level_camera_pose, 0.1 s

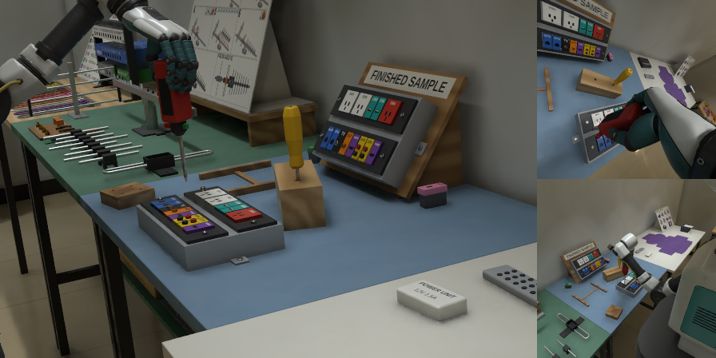R -188 212 1529, -4 100 -8, 91 0 -41, 34, tips 28 23 124, 20 73 126, 3 70 125, -13 64 121, -27 68 110. Base. Camera 455, -3 25 97, 99 10 0
R453553632496600492591500459034t500500500i500500500m500500500r500500500l500500500 B500500500

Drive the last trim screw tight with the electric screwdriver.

R459554635495600491584499446019t498521494i500485496m501495499r500499500
